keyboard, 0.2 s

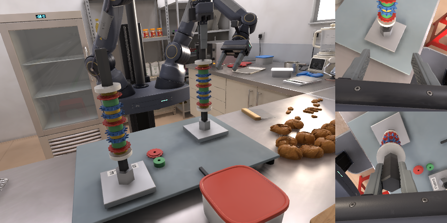R 115 49 718, 0 100 0, 4 0 -100, 23. L 231 154 844, -53 71 -47, -67 0 75, 67. Base. Camera 1213, -3 36 93, 100 8 0

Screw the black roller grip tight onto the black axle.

R> s1 z14
